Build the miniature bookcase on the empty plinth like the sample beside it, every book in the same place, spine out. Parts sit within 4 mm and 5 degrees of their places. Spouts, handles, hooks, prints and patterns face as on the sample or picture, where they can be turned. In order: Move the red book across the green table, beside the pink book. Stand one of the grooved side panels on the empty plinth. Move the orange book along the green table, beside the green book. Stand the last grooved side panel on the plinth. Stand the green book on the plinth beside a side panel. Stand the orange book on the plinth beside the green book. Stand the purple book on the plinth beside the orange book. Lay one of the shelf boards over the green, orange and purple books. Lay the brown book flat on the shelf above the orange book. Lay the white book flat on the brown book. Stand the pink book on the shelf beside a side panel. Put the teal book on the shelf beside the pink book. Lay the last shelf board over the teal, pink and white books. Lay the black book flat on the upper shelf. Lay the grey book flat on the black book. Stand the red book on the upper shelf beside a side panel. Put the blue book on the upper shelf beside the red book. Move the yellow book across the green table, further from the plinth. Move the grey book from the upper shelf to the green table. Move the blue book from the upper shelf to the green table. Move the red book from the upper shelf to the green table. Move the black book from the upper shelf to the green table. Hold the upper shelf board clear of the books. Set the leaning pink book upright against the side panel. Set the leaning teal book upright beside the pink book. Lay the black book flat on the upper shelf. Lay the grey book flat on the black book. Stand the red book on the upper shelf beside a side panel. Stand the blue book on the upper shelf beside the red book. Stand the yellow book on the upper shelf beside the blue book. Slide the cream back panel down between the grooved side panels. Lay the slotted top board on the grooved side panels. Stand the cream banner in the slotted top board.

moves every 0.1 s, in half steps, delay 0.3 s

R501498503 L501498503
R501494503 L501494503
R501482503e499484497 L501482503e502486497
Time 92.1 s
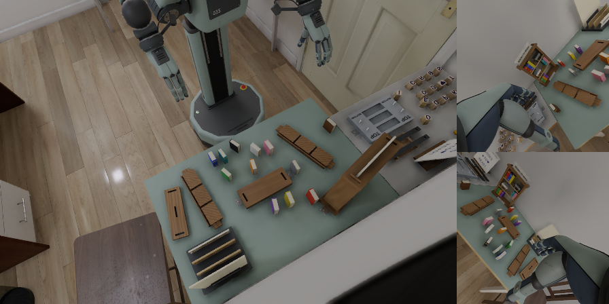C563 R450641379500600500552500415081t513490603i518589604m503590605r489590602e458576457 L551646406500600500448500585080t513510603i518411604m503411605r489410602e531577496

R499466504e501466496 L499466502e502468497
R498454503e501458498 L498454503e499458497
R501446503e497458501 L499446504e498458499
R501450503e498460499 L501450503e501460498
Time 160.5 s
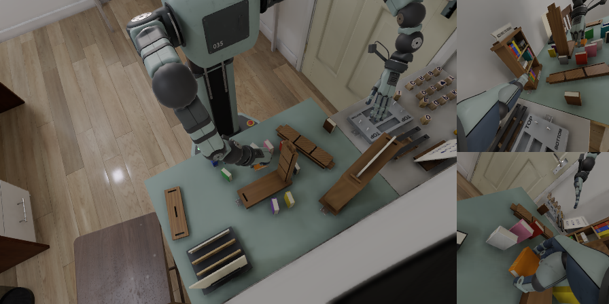C563 R508709343504600499593497537032t513508605i513568605m505537555r492534549e462598338 L604688389468595505513500599025t546413562i522379581m503371586r485378582e600612469

R402482458497452496500
R404502463497448501500r500501499
R414526471497448505500
R425550479497450510500
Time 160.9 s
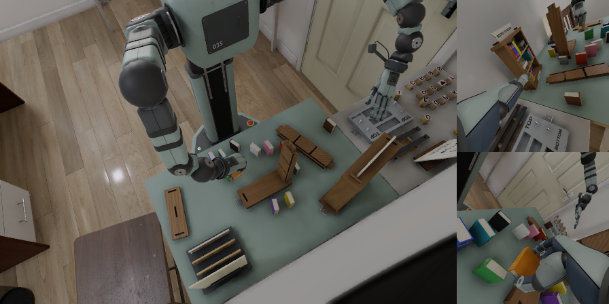C563 R487700333510600500576492564033t513508605i513568605m505538553r492535547e449593336 L604688389469595505513500599025t546413562i522379581m503371586r485378582e600612469

R442560486496458512500
R456560488497466510500
R476548490496478507500
R489534492496490503500
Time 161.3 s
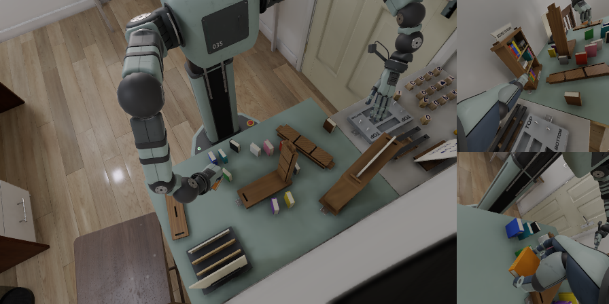C563 R469705326507600501546496588033t513508605i513568605m505538553r492536546e448600333 L604688389469595505513500599025t546413562i522379581m503371586r485378582e600612469

R496520495
R498508499
hold
hold
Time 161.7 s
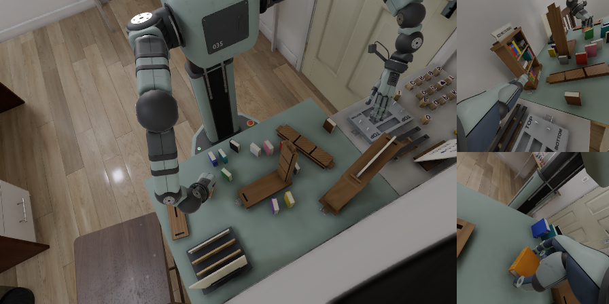C563 R463716323501600500530500595033t513508605i513568605m505538553r492536546e451611332 L604688389468595505513500599025t546413562i522379581m503371586r485378582e600612469

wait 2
R499504502499500502500
R502508501
R504508502501498503500
R503508504500498504500
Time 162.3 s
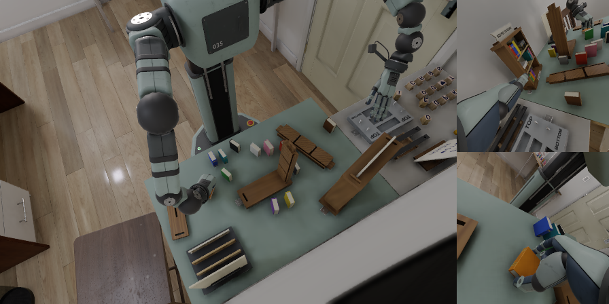C563 R463717323501600499530500595033t513508605i513568605m505538553r492536546e451612332 L604688389468595505513500599025t546413562i522379581m503371586r485378582e600612469

R500506504499500502500
hold
hold
R499500502
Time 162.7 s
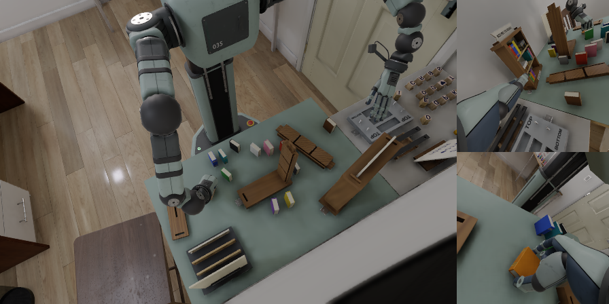C563 R464719323499600499529501596033t513508605i513568605m505538553r492536546e453614332 L604688389468595505513500599025t546413562i522379581m503371586r485378582e600612469

Lt509506504i500504505m501502502r500501502
Lt520527517i499510510m501511509r500516512
Lt513553533i498523519m502521516r503560517
Lt484573539i498523517m501530516r506583489
Lt451575527m501529511r506568460
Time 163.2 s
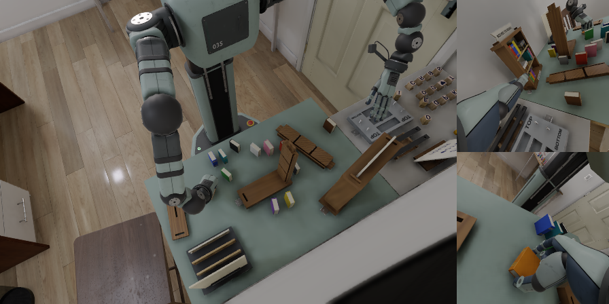C563 R464719323499600499529501596033t513507605i513568605m505538553r492536546e453614332 L604688389468595505513500599025t548414563i522380582m503372586r485378582e600612469

Lt456549513i499513506
Lt469528500
Lt488512497i500505502
Rt500510499i501491499 Lt493501499i500507502m500502500r500500498
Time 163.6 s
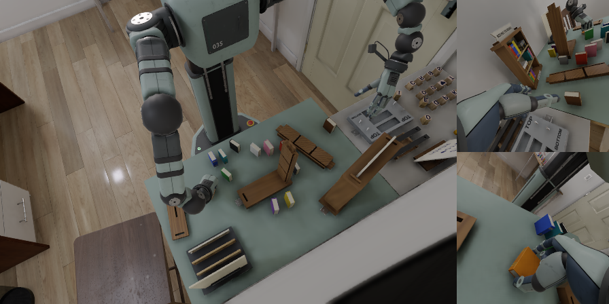C563 R464719323499600499529501596033t513507605i513568605m505538553r492536546e453614332 L604688389468595505513500599067t545482604i520403601m505402604r490460579e600612469

Rt500503500i500497500 Lt497496500i500507501m500505500
Rt500499500i500501500 Li500506501
Lm500505500
Rt500499500i500501500 Lt500497500i500502500m500501500
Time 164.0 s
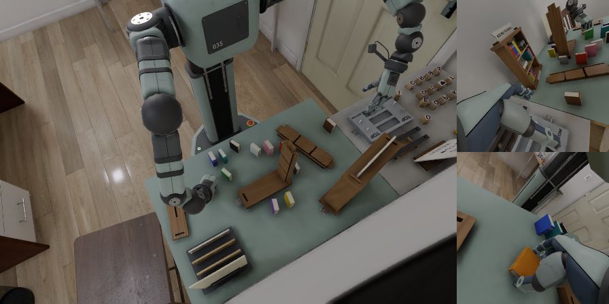C563 R464719323499600499529501596033t513507605i513568605m505538553r492536546e453614332 L604688389468595505513500599080t514509604i520412604m505410605r492466556e600612469

R497500501i500501500 Lt500500501i501500500m500502500
Rt500497500i500503500 Lt500501500i500499500
Rt500493500i500509500m500499503r500499503 Lt500501500i500499500
Rt500494500i500511500m500500505r500499504 Lm500501500
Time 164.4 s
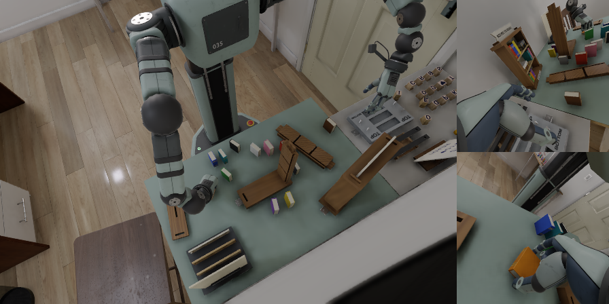C563 R464720323499600499529501596036t513505605i513570605m505538553r492536546e453614332 L604688389468595505513500599073t513503604i520418605m505416605r492466556e600612469

Rt500497500i500510500m500500505r500500505
R497498501t500501500i500502500m500500505r500499505 L496498500
R497486501i500498500m500500504r500499504 L488500496499504497500
R496474500500502500500m500499504r500499504 L475504491497508496500
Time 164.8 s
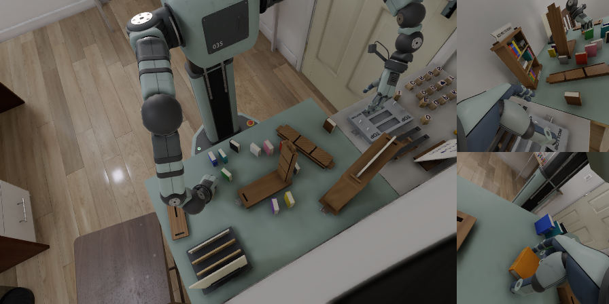C563 R464720323499600499529501596046t513500605i513579605m505537556r492535549e453614332 L604688389468595505513500599074t513504605i520417605m505417605r492466556e600612469

R493462496502514501500i500498500 L455512483497514494500
R487456491506530501500 L434520475495522488500e505498469
R481454481510548503500 L413524464494530486500e507494452
R475454475512562504500 L396528457492534485500e507492436
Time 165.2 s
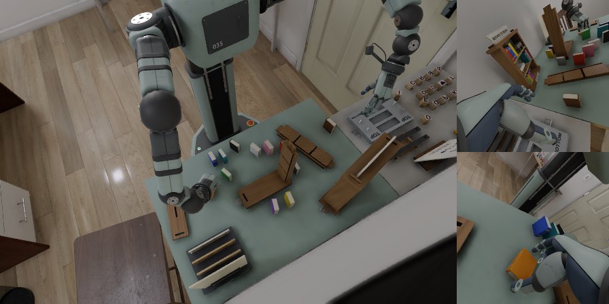C563 R464716323499600499531501595044t513501605i513578605m505537561r492534555e453611332 L600689387470595505518501598074t513504605i520418605m505417605r492466556e600612468

R471452474512568504500 L391532454490538484500e503496420
R473452474513568505500 L391534454490538484500
R475452475513568505500 L393534455490538484500
R475454475513568505500 L400534459492536485500
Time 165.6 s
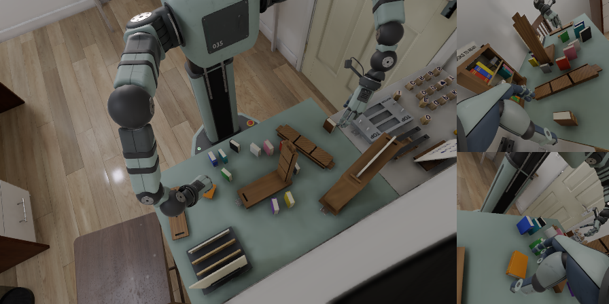C563 R459706319498600507565496576044t513501605i513578605m505536562r492534555e439604331 L581695379483598506540502591074t513504605i520418605m505417605r492466556e602611459

R475458475512568504500 L417538465493530487500
R472464476512568504500 L435542473494522490500
R474468477513568505500 L464538486497512494500
R475472478513568505500e445478528 L488528498
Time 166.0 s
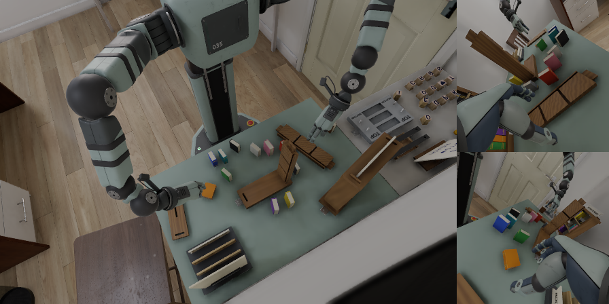C563 R454695313501598518595493532044t513501605i513578605m505536562r492534555e422597334 L559703369496600503565500576074t513504605i520418605m505417605r492466556e600610437

R477476479511564506500e452478527 L497514501
R480484483509554505500 L501504503e502508501
R484490487507538504500 Le503506504
R490496493505524503500
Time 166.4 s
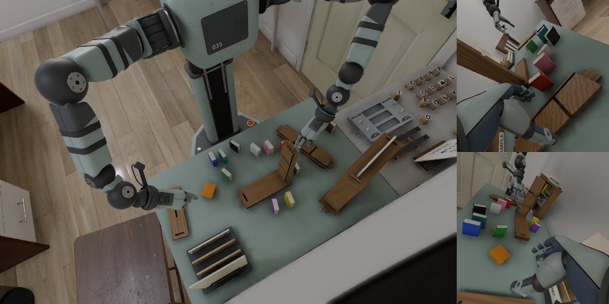C563 R448689307509596525598496479044t513501605i513578605m505536562r492534555e409591340 L552711365500600501570499571074t513504605i520418605m505417605r492466556e597614426

R496498498502512501500
R499498502
L501498503
hold
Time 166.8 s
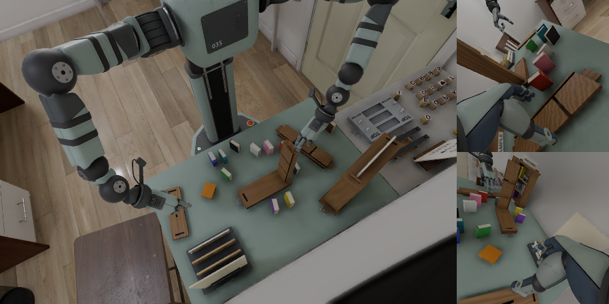C563 R445687305514595527590500456044t513501605i513578605m505536562r492534555e403588343 L553711365500600501570499571074t513504605i520418605m505417605r492466556e597615426

hold
hold
R503498504 L501500503
L503500504
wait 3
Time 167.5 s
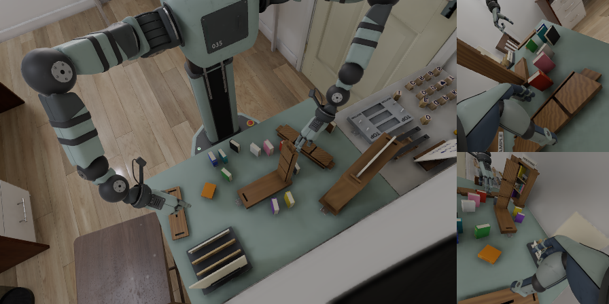C563 R445687305514595527589500454044t513501605i513578605m505536562r492534555e403588343 L553711365500600501570499571074t513504605i520418605m505417605r492466556e597615426

L502506501
L502516501498502499500
L502528501
L504534502
L502530501497500501500
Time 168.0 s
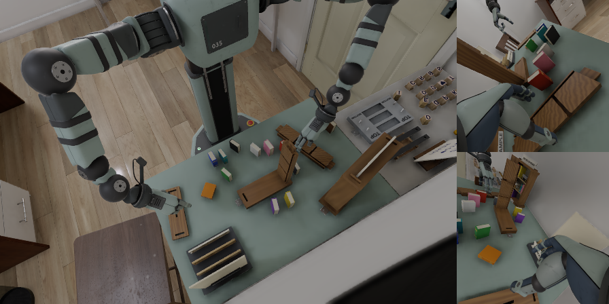C563 R445687305514595527589500454044t513501605i513578605m505536562r492534555e403588343 L553712365500600501570499571074t513504605i520418605m505417605r492466556e597615426

L502522501
L502512501
hold
hold
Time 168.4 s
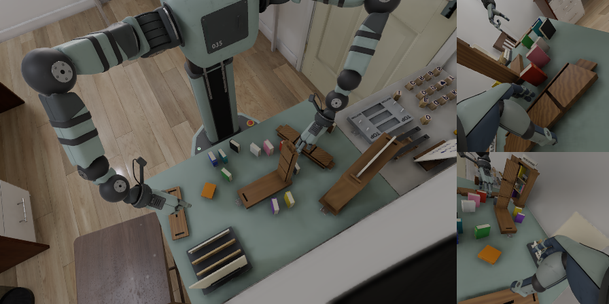C563 R445687305514595527589500454044t513501605i513578605m505536562r492534555e403588343 L554718365500600500571500570074t513504605i520418605m505417605r492466556e596619424

hold
Lt500497500i500504500m500503500
Lt500495500i500505500m500505500
Li500505500m500505500
Lt500496500i500505500m500505500
Lt500496500i500505500m500505500
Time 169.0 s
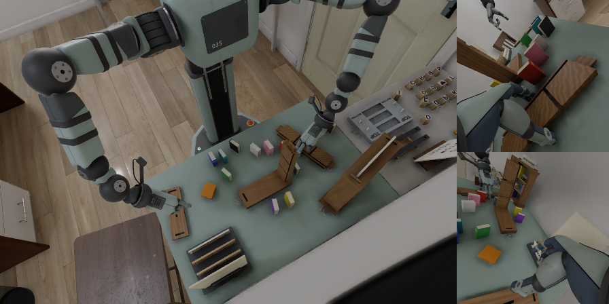C563 R445687305514595527589500454044t513501605i513578605m505536562r492534555e403588343 L554720365500600500571500570073t513503605i520418605m505418605r492466556e596621424

Lt500496500i500505500m500505500
Lt500496500i500505500m500505500
Lt500496500i500505500m500505500
Lt500496500i500501500m500505500
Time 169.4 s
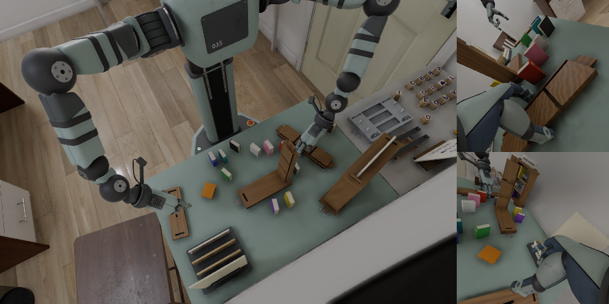C563 R445687305514595527589500454044t513501605i513578605m505536562r492534555e403588343 L554720365500600500571500570062t513498605i520424605m505423605r492466556e596621424

Lt500499500m500501500
Lt500489500i500505500m500504499r500500499
Lt501479498i499510499m500509498r500500497
Lt501472496i499514499m500512497
Lt501474496
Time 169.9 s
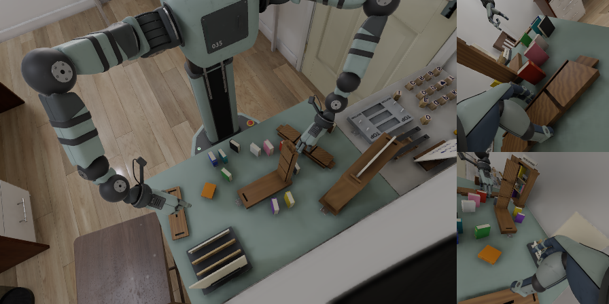C563 R445687305514595527589500454044t513501605i513578605m505536562r492534555e403588343 L554720365500600500571500571054t513495605i520429605m505429605r492466555e596621424

Lt501473495i499515498m500514497r500500498
Lr500500498
L501492503r500500498
L501478503
L497464505t502473496r500500498
L492454507501498503500
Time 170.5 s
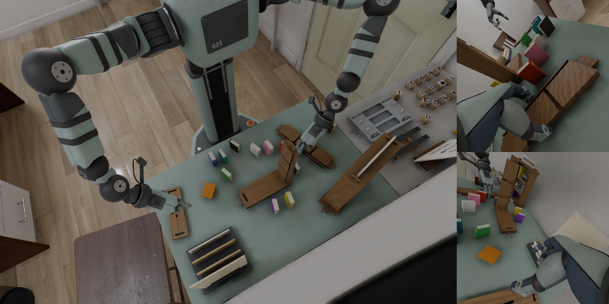C563 R445687305514595527589500454044t513501605i513578605m505536562r492534555e403588343 L554720365500600500571500571051t513493604i520430605m505430605r492466552e596621424

L484442514504494509500
L473428522507488517500t503472496r500499498e512474538
L460416529509484525500e514478550
L451404538511482531500
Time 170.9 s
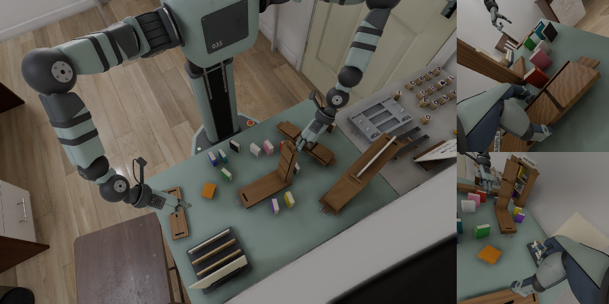C563 R445687305514595527589500454044t513501605i513578605m505536562r492534555e403588343 L553713366499600500570501571051t512494604i520430605m505430605r492466550e597616426

L445398537511478535500
L441400530511476535500r500499499
L435404516511474540500
L429410497511470544500
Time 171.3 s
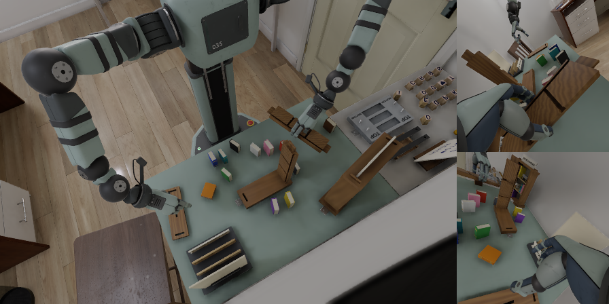C563 R445687305514595527589500454044t513501605i513578605m505536562r492534555e403588344 L544695372481598505561507579051t513494605i520430605m505430605r492465548e600610437

L424420476509466548500
L421436457508462549500
L423454440506462548500
L427468428505462547500
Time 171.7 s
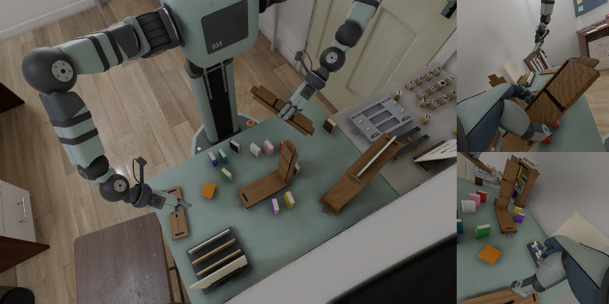C563 R445687305514595527589500454044t513501605i513578605m505536562r492534555e403588343 L529674375452588506540516590051t513494605i520430605m505430605r492464547e601607445

L434484418504464549500e479562415
L440502408502462553500
L453522401502464553500
L465542398503468551500
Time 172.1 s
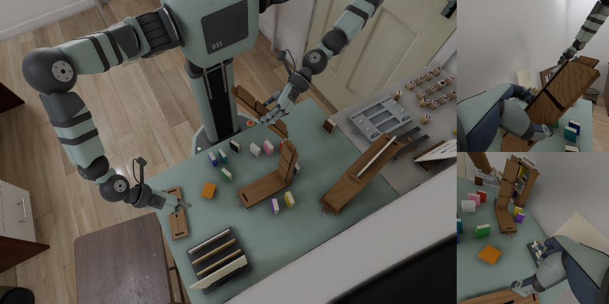C563 R445687305514595527589500454044t513501605i513578605m505536562r492534555e403588343 L513663364427568494511520597051t513494605i520430605m505430605r492464547e599611433

L478556400502470548500
L486568402500472547500
L492570417499478540500
L495566436499484529500
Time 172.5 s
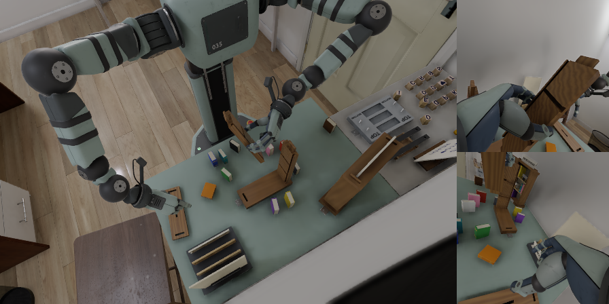C563 R445687305514595527589500454044t513501605i513578605m505536562r492534555e403588344 L501664342411537474478515596051t513494605i520430605m505430605r492464547e590631414

L497556458499488520500
L499542481
L502524496501498503500
L502510501
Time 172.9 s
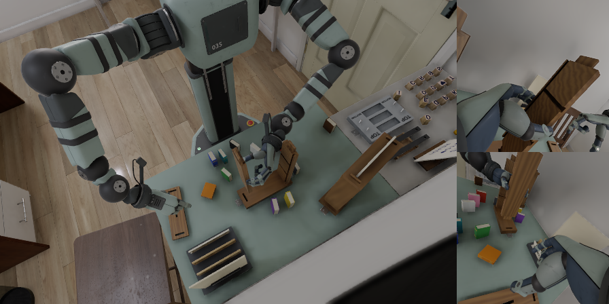C563 R445687305514595527589500454044t513501605i513578605m505536562r492534555e403588344 L497679320410505457457503590051t513494605i520430605m505430605r492464547e574652406

hold
hold
hold
hold
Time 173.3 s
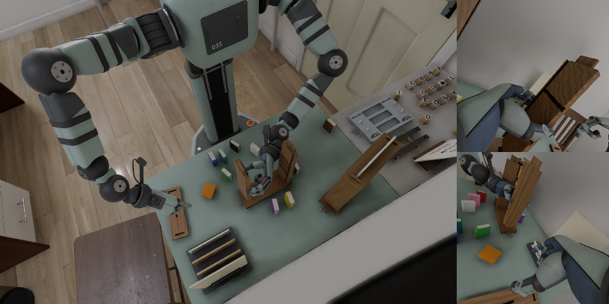C563 R445687305514595527589500454044t513501605i513578605m505536562r492534555e403588344 L497685317411501455455500589051t513494605i520430605m505430605r492464547e569657405

Lt500485500i498501500m498506501
Lt500484500
hold
Lt501486500i499504500m499508500
hold
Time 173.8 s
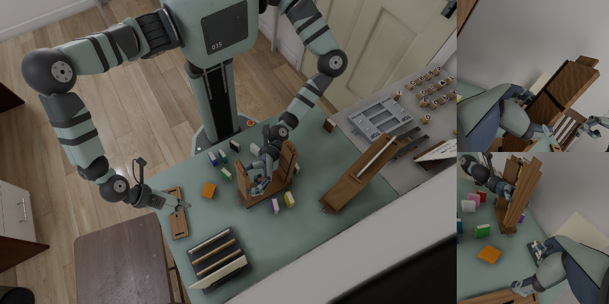C563 R445687305514595527589500454044t513501605i513578605m505536562r492534555e403588344 L497685317411501455455500589051t513494605i520430605m505430605r492464547e569658405

hold
Lt500487500i499504501m500508500
hold
hold
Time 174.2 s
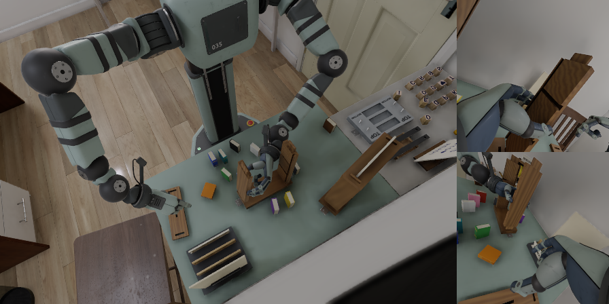C563 R445687305514595527589500454044t513501605i513578605m505536562r492534555e403588344 L497685317411501455455500589052t513492606i518427605m503428607r492464547e569657405

hold
L503498504498498495500
L504498502497496489500
L504498500496498487500e500498500
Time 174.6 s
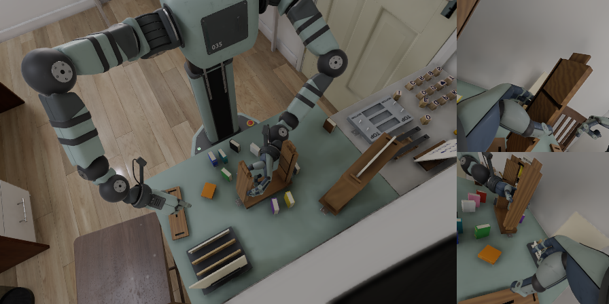C563 R445687305514595527589500454044t513501605i513578605m505536562r492534555e403588344 L497685317411501455455500589052t513492606i517427606m502428608r492464547e569657405

L504498500498498487500
hold
hold
hold
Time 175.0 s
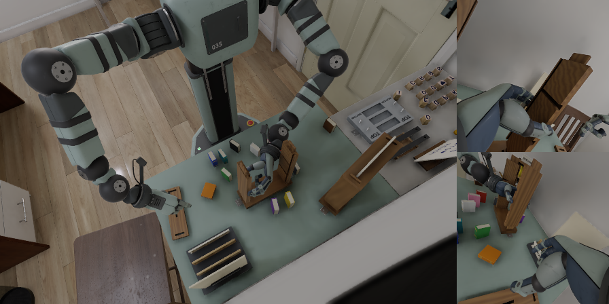C563 R445687305514595527589500454044t513501605i513578605m505536562r492534555e403588344 L498685316412506453453505588052t513492606i517427606m502428608r492464547e570657405

hold
hold
L500500504
hold
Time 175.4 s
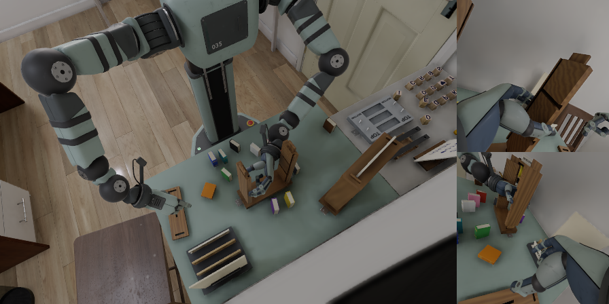C563 R445687305514595527589500454044t513501605i513578605m505536562r492534555e403588344 L498685316413509452453506588052t513492606i517427606m502428608r492464547e570656405

hold
hold
L501500503
L501504503
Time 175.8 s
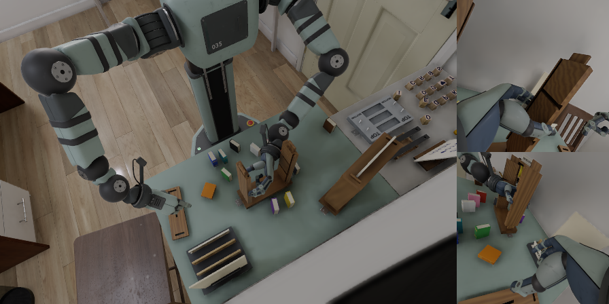C563 R445687305514595527589500454044t513501605i513578605m505536562r492534555e403588344 L498686316412509452453506588052t513492606i517427606m502428608r492464547e570657405

L500506504
L500506504
L501508503
L501510503
hold
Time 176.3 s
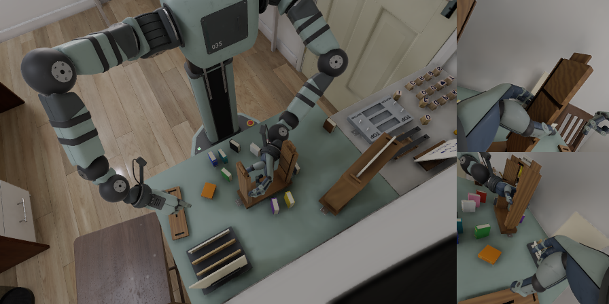C563 R445687305514595527589500454044t513501605i513578605m505536562r492534555e403588344 L498686316412509452453507588052t513492606i517427606m502428608r492464547e569657405

hold
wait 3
L501502503
L501498503
L501496503500500500500
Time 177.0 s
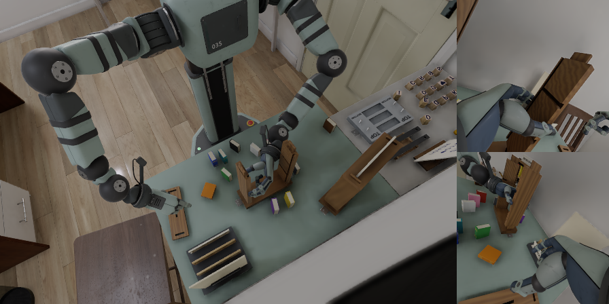C563 R445687305514595527589500454044t513501605i513578605m505536562r492534555e403588343 L498687316412508452453507588052t514492606i517427606m503428608r492464547e569658405

L501492503
hold
hold
L500496504497500501500
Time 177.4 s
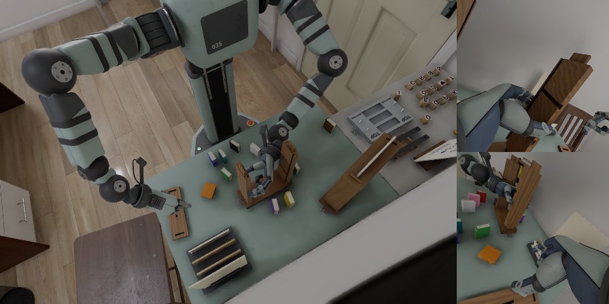C563 R445687305514595527589500454044t513501605i513578605m505536562r492534555e403588343 L498686316412508452453507588052t513492606i517427606m502428608r492464547e569657405

hold
L501498503500500500500
hold
L501498503
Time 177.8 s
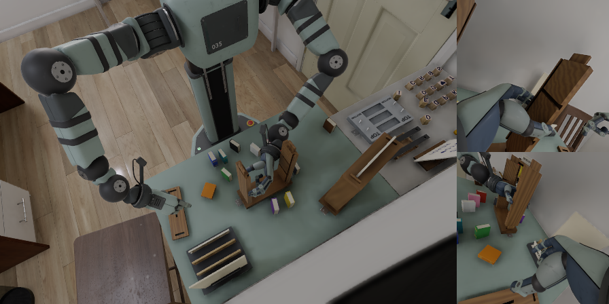C563 R445687305514595527589500454044t513501605i513578605m505536562r492534555e403588344 L498686316412508452453508588052t513492606i517427606m502428608r492464547e569657405

hold
hold
L501498503502500501500
L501498503504500502500
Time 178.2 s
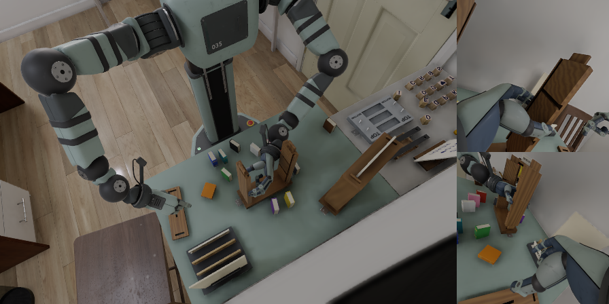C563 R445687305514595527589500454044t513501605i513578605m505536562r492534555e403588344 L498686316412508452453508588052t513492606i517427606m502428608r492464547e569657405

hold
hold
L503500504
L501502503
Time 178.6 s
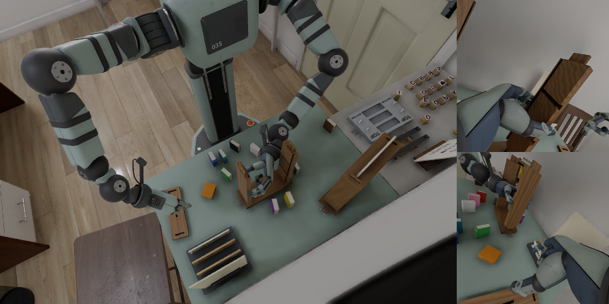C563 R445687305514595527589500454044t513501605i513578605m505536562r492534555e403588344 L498686316412508452453506588052t513492606i517427606m502428608r492464547e570657405

L500506504
L500508504
L501508503
L501506503
hold
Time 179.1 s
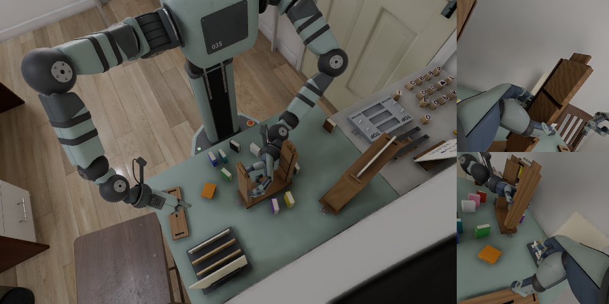C563 R445687305514595527589500454044t513501605i513578605m505536562r492534555e403588344 L498686316412508452453506588052t513492606i517427606m502428608r492464547e569657405

L501504503
hold
hold
hold
Rt504502500i500503500m500500501
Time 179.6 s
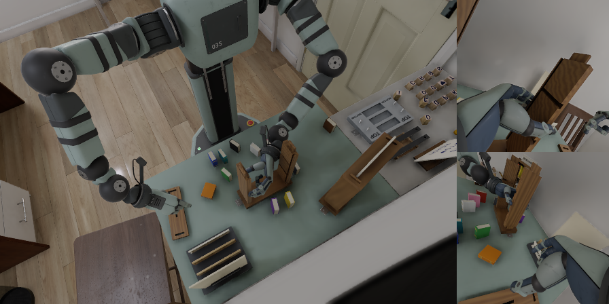C563 R445687305514595527589500454044t513501605i513578605m505536562r492534555e403588343 L498687316412508452453506588052t514492606i517427606m502428608r492464547e569658405

Rt526517500i502512497m499502515r500499506
Rt544539489i505529488m498523538r499505526
Rt543559473i507535480m498567538r496539545
Rt518567461i508528482m499584513r494582525
Rt492555464m500572486r495578505
Rt483532479i503507493
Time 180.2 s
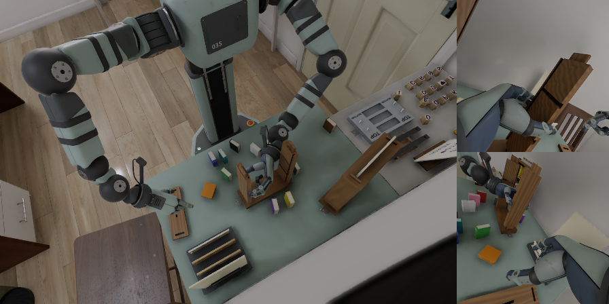C563 R445687305514595527589500454037t537514605i514590602m504538579r491533564e403588343 L498687316412508452453506588052t514492606i517426606m502428608r492464547e569658405

Rt488512493m501512490
Rt493504500m500504496r499508492
R504496505498502499500i500501498
R513490505496504500500
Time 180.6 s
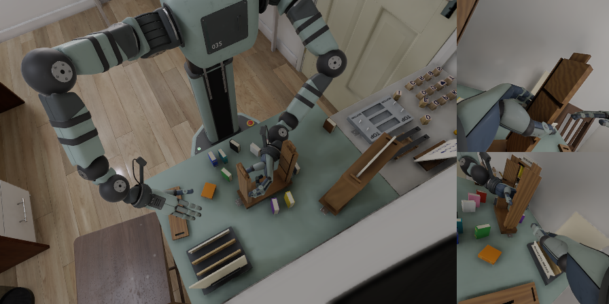C563 R445687305514595527589500454026t554583564i522618584m503625589r486613590e403588343 L498687316412508452453506588052t514492606i517426606m502428608r492464547e569658405

R527480505492508498500t499501499r500502498
R543470509488514498500
R562460512481522497500
R579450512476528494500
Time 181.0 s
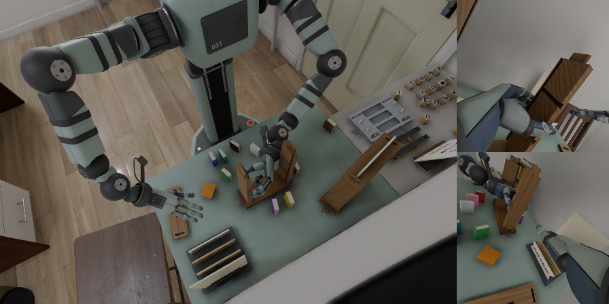C563 R446686305515596525588499453025t547587563i522620582m503629585r485621583e403587344 L498687316412508452453506588052t514492606i517426606m502428608r492464547e569658405

R590444513474530493500
R596442514471534494500
R596448514470534493500
R601452514470536493500
